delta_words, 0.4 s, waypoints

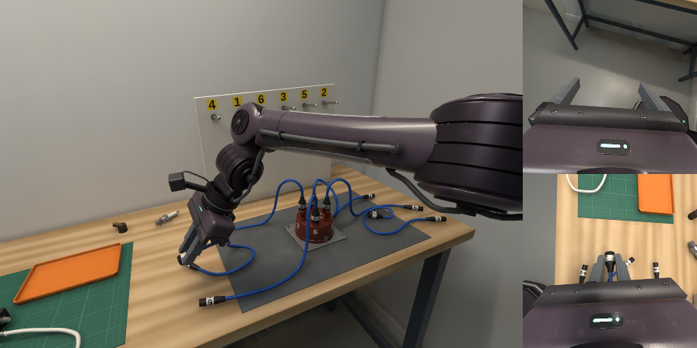R -165 336 398, -56 82 -8, -43 -20 88, 19. L -15 265 -281, -45 73 51, 79 7 61, 110. Camera 1246, -2 40 92, 100 6 0

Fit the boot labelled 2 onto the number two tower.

R right 91 up 28 away 53 tipaway 12 ccw 1 tipright 23 close 19 L right 0 tipaway 0
